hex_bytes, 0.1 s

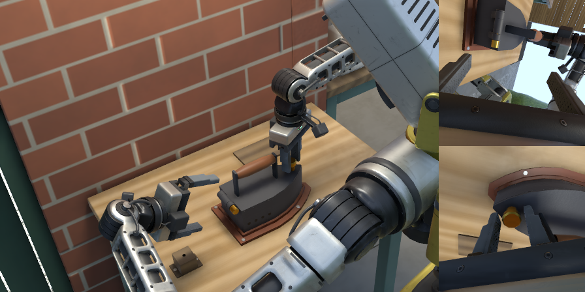R 82 905 1053, -1 100 0, -56 -1 -83, 35. L -112 856 881, 68 43 59, 38 -90 22, 110. Base. Camera 1015, -6 62 78, 100 9 0

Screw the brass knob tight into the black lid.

80080180081A802600FFF800800800800800800000800800800
